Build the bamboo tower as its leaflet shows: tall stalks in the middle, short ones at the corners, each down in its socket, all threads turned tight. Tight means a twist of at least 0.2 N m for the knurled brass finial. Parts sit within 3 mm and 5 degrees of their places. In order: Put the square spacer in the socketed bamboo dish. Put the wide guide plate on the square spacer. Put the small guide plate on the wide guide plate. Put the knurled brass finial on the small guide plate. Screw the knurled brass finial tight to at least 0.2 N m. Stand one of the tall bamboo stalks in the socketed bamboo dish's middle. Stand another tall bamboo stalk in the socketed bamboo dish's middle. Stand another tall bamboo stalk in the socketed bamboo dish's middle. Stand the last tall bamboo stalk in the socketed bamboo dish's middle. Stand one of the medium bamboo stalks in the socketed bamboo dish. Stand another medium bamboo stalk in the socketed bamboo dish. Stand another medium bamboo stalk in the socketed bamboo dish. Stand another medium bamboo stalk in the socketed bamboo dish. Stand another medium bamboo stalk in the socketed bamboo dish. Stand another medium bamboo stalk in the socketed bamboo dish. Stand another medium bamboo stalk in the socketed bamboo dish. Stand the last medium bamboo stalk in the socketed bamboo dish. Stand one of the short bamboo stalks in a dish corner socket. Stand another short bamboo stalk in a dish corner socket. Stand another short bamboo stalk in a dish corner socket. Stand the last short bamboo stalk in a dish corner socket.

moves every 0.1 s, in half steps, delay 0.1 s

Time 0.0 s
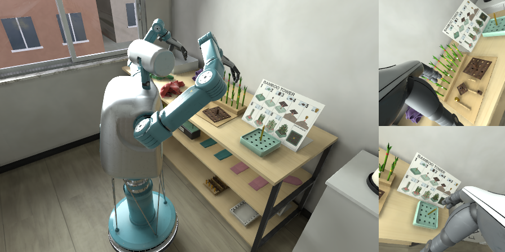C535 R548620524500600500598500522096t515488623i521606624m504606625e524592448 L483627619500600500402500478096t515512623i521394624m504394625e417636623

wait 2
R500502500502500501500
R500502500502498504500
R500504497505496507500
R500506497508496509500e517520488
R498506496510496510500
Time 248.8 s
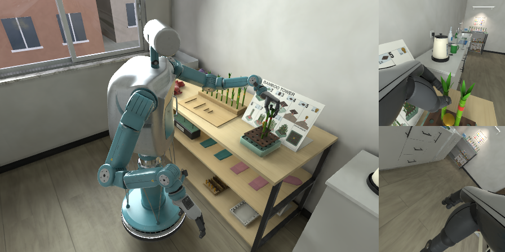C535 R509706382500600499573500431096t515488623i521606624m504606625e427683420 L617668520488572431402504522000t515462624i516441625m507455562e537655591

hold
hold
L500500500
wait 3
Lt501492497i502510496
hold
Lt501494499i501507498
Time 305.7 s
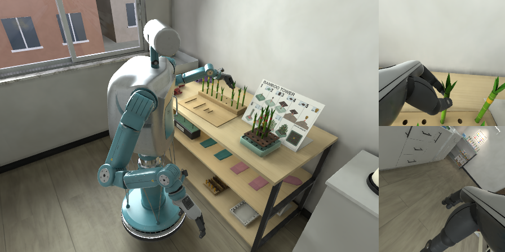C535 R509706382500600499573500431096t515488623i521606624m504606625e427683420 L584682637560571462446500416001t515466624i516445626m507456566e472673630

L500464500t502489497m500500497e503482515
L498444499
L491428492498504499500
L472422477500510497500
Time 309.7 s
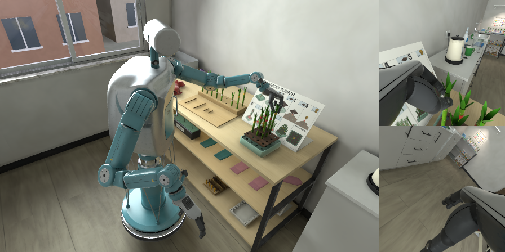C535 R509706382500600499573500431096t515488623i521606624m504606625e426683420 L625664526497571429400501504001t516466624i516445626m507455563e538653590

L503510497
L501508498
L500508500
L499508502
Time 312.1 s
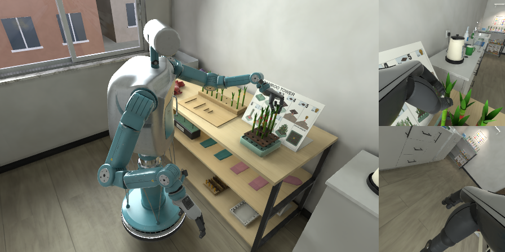C535 R509706382500600499573500431096t515488623i521606624m504606625e426683420 L625665526498572431400501504002t516466624i516445626m507455563e538652589

L500508500
L500508500
L500508500
L500506500
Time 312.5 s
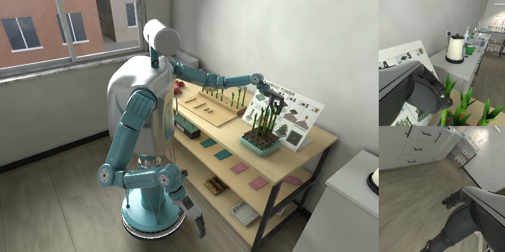C535 R509706382500600499573500431096t515488623i521606624m504606625e426683420 L625666526498572431400501504002t516466624i516445626m507455563e538653589

L500506500
L500506500
L500508500
L500510500
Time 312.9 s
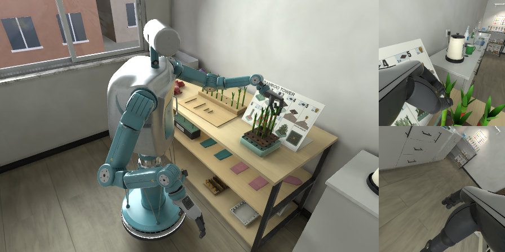C535 R509706382500600499573500431096t515488623i521606624m504606625e426683420 L625668526498572431400501504002t516466624i516445626m507455563e538654589

L500510500
L500510500
L499510502
L499512502
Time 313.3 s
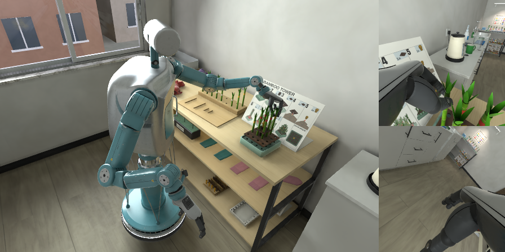C535 R509706382500600499573500431096t515488623i521606624m504606625e426683420 L625670526498572431400501504002t516466624i516445626m507455563e538654589

L500512500
L500512500
L500512500
L500512500
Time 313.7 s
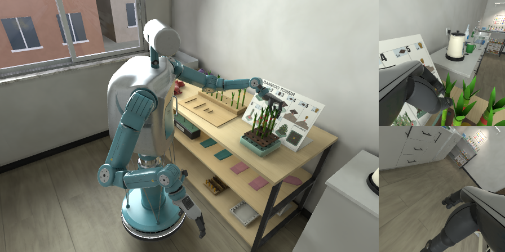C535 R509706382500600499573500431096t515488623i521606624m504606625e426683420 L625673526498572431400501504002t516466624i516445626m507455563e537656589

L500512500
L500512500
L500512500
L500512500
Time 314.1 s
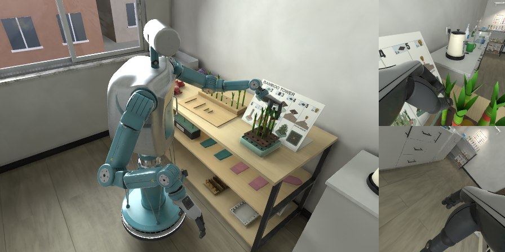C535 R509706382500600499573500431096t515488623i521606624m504606625e426683420 L625675526498572431400501504002t516466624i516445626m507455563e537657589

L500512500
L499512502
L499512502498500499500
L500510503
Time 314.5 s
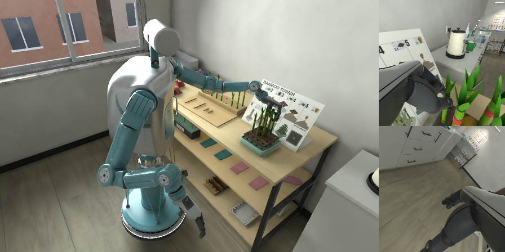C535 R509706382500600499573500431096t515488623i521606624m504606625e426683420 L625678526498572430400501504002t516466624i516445626m507455563e536658588

L502510501
L500512500497500500500
L499512502
L499512502
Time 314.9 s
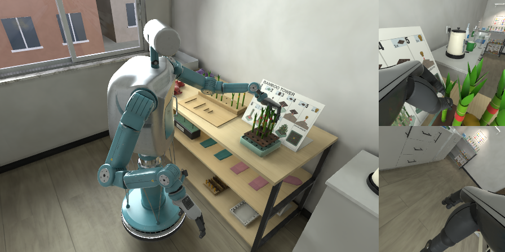C535 R509706382500600499573500431096t515488623i521606624m504606625e426683420 L625680526498571429400502504002t516466624i516445626m507455563e535659588

hold
L500504500
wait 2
Lt501493498i501507498
Lt500499500i500501500
Lt500501500i500499500
Lt500502500i500499500
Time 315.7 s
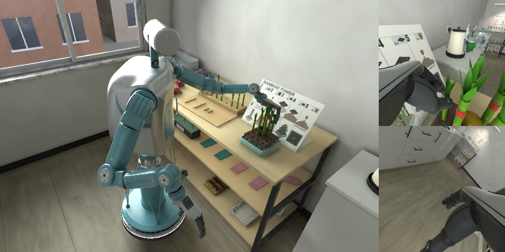C535 R509706382500600499573500431096t515488623i521606624m504606625e426683420 L625681526498571429400502504002t516467624i516444626m507455563e535660588

Lt500502500i500498500
Lt500502500i500498500
Lt500507500i499491499m500501503
Lt500506500i499491499m500502504
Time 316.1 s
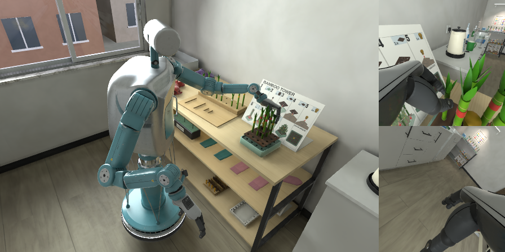C535 R509706382500600499573500431096t515488623i521606624m504606625e426683420 L625681526498571429400502504006t516470625i516442626m507455563e535660588

Lt499503500m500501508
Lt499499500
L502496504
L501488514m500500502
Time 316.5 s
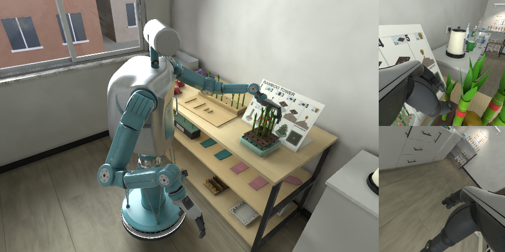C535 R509706382500600499573500431096t515488623i521606624m504606625e426683420 L625681526498571429400502504014t515473625i515433625m507456571e535660588

L501476530m500500502
L499464546500498500500
L497452560m499500502
L492444576500496500500
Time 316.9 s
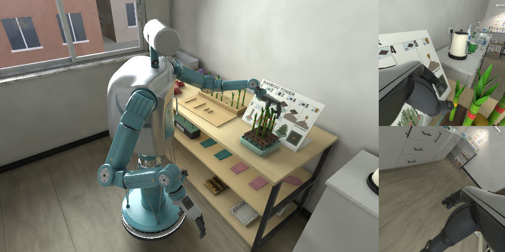C535 R509706382500600499573500431096t515488623i521606624m504606625e426683420 L625675534499571429400502503013t515473625i515433625m507456573e535658592

L484440588500492500500m500500501
L476442595499490502500
L474444598499490502500i500501500
L474448598500490500500e470478571
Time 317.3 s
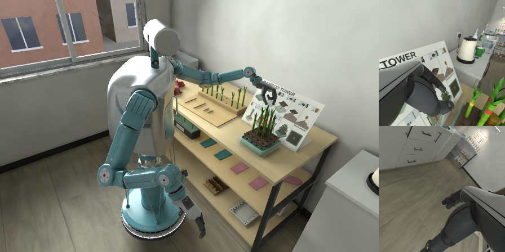C535 R509706382500600499573500431096t515488623i521606624m504606625e426683420 L621663552503570429400502497013t515473625i515433625m506457574e531656605

L472452599500488500500
L471458604499488502500
L470466605500488503500
L469474607500488503500
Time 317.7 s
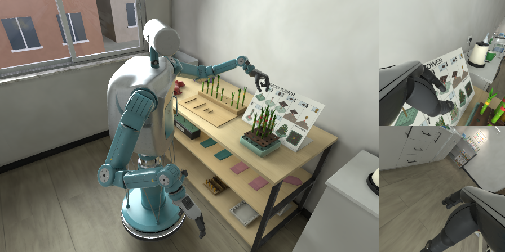C535 R509706382500600499573500431096t515488623i521606624m504606625e426683421 L615653574509570430401502488013t515473625i515434625m507457574e523652620

L465484608499486502500
L463496610500486500500
L462506609500488500500
L463514607499488502500
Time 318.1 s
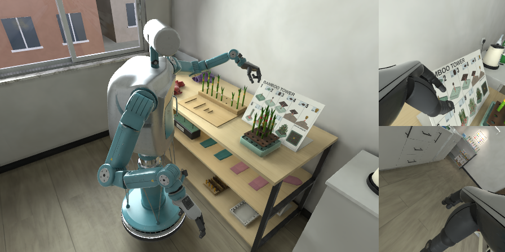C535 R509706382500600500573500431096t515488623i521606624m504606625e426683421 L608651597516570431402501478013t515473625i515434625m507457574e512649632

L465524606499488502500
L469536604502486501500
L472550594502486501500
L476570573502488501500
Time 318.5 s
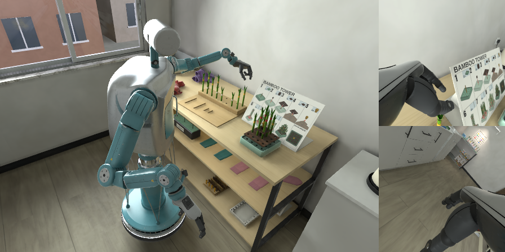C535 R509706382500600500573500431096t515488623i521606624m504606625e426683421 L600657619522570433405501469013t515473625i515434625m507457574e499646640

L482580547499490502500
L493578518499492502500
L502564494500494500500
L507542482
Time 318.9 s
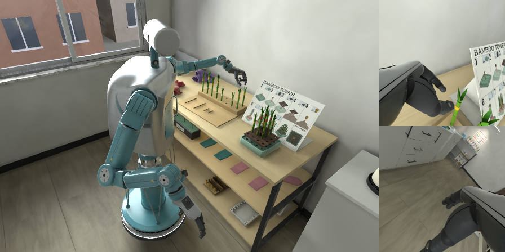C535 R508706382500600499573500431096t515488623i521606624m504606625e426683421 L598672627526570434407500463013t515473625i515434625m507457574e492651641

L507522482
L503510490
hold
hold
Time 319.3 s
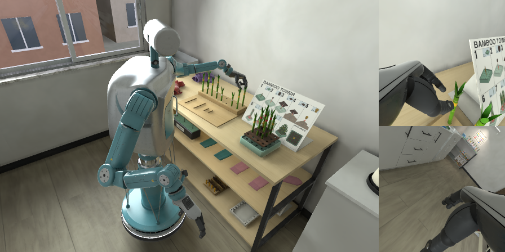C535 R509706382500600499573500431096t515488623i521606624m504606625e426683421 L599677625527570434408500462013t515473625i515434625m507457574e492655639

L506512487
L509522474
L510524469
L509520476
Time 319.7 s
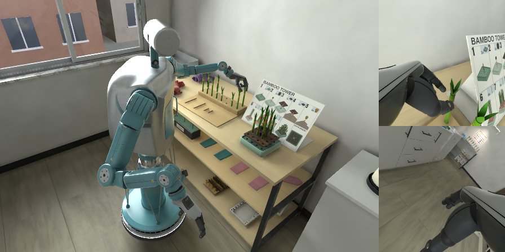C535 R509706382500600499573500431096t515488623i521606624m504606625e426683421 L600680621527570434408500462013t515473625i515434625m507457574e492656638

L506512487
L501504496
hold
hold
Lt500496500i500503500
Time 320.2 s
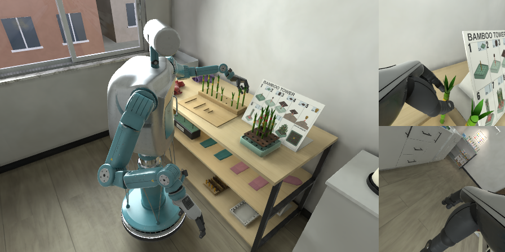C535 R509706382500600499573500431096t515488623i521606624m504606625e426683420 L601682619527570434408500462013t515473625i515434625m507457574e493658637

Lt500494500i500505500
Li500505500
Lt500494500i500505500
Lt500495500i500505500
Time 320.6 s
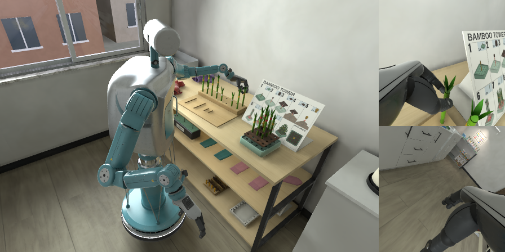C535 R509706382500600499573500431096t515488623i521606624m504606625e426683421 L601682619527570434408500462005t515467625i516438626m507457574e493658637

Lt500495500i501505500
Lt500498499i500502499
Lt500495498i501505498
Lt501490497i502509497m500500497
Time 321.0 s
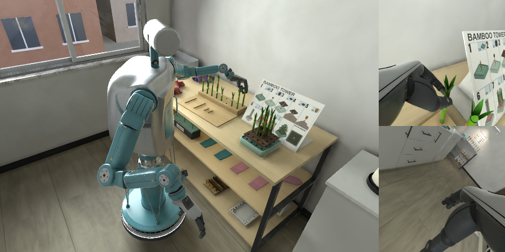C535 R509706382500600499573500431096t515488623i521606624m504606625e426683421 L601682619527570434408500462001t515465625i516441626m507456574e493658637

Lt501488496i502511496
L500498500m500500497
L500486500i501511496m500500497
L500468500m500500497
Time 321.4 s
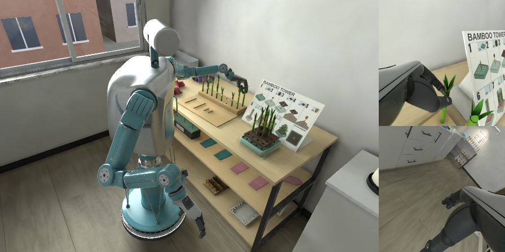C535 R509706382500600499573500431096t515488623i521606624m504606625e426683421 L601682619527570434408500462000t515463624i516442625m507456571e493658637

L500446500m500500497
L501430493
L500424466500504500500m500500497
L501426436500508500500
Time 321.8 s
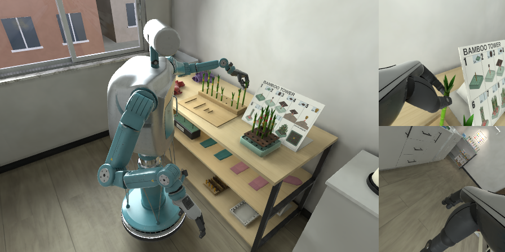C535 R509706382500600499573500431096t515488623i521606624m504606625e426683421 L601670617527570434408500462000t515463624i516442625m507456568e494653639

L504438410500512500500
L507452397500514500500m500500497
L515468391499514502500
L521476390499514502500
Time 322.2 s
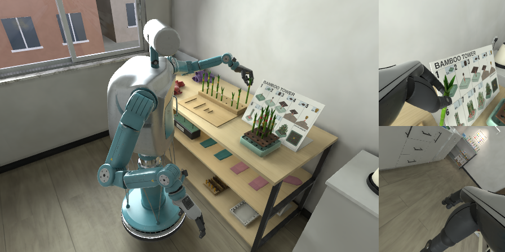C535 R509706382500600499573500431096t515488623i521606624m504606625e426683420 L602658598521571432405500470000t515463624i516442625m507456564e500650638

L525482388498514499500m500499499
L529484389498516499500
L532488389500516500500
L535490389500514500500
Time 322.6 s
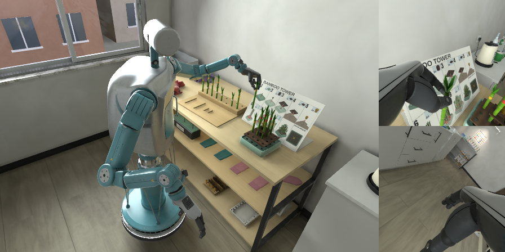C535 R509706382500600499573500431096t515488623i521606624m504606625e427683420 L608654574513570430402499481000t515463624i516442625m507455563e514653628

L535494389498514499500
L534498390498512499500
L531508393500512500500
L529518399501510498500
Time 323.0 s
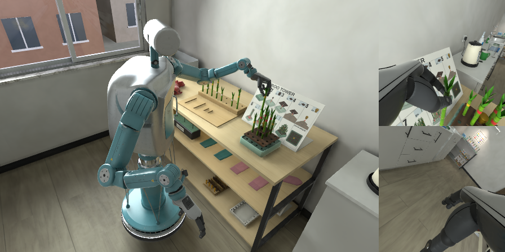C535 R509706382500600499573500431096t515488623i521606624m504606625e427683420 L615653551506570429400499491000t515463624i516442625m507455563e528654613

L521530418500506497500
L513538441498504499500
L505536463
L502528478
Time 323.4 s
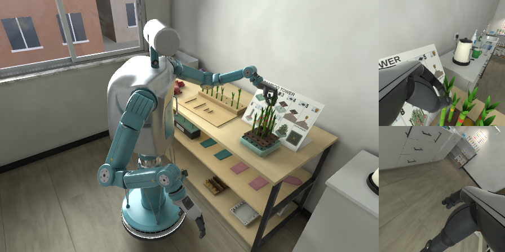C535 R509706382500600499573500431096t515488623i521606624m504606625e427683420 L619660535503570428400499496000t515463624i516442625m507455563e533655600

L499520492
L498512499
L500508500
L502506501
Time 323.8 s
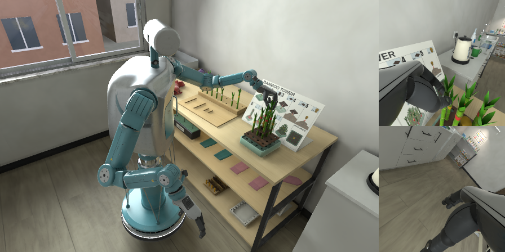C535 R509706382500600499573500431096t515488623i521606624m504606625e426683421 L619663533503570428400500496000t515463624i516442625m507455563e533657598

hold
hold
hold
L499502502
L499506502
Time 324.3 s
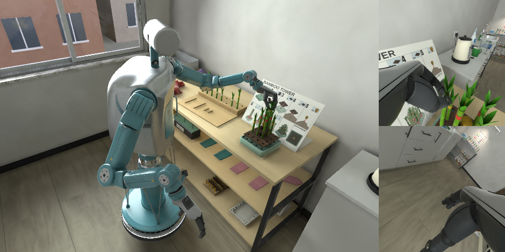C535 R509706382500600499573500431096t515488623i521606624m504606625e426683421 L619664533503570428400500496000t515463624i516442625m507455563e533658598

L500508503
L500508503
L499508502
L500508500
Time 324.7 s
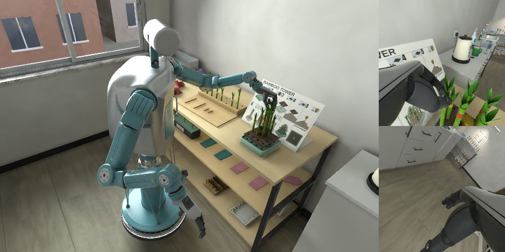C535 R509706382500600499573500431096t515488623i521606624m504606625e426683421 L619666534503570428400500496000t515463624i516442625m507455563e532658599

L500506500
L498506499
L498506499
L500506500
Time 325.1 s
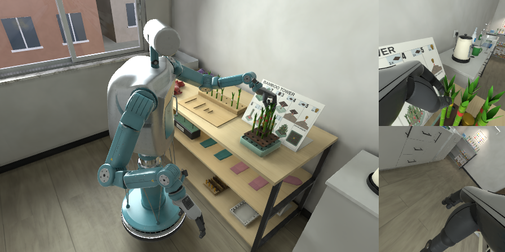C535 R509706382500600499573500431096t515488623i521606624m504606625e426683421 L619667534503570428400500496000t515463624i516442625m507455563e532659599

L500508500
L500510500
L500510500
L500510500
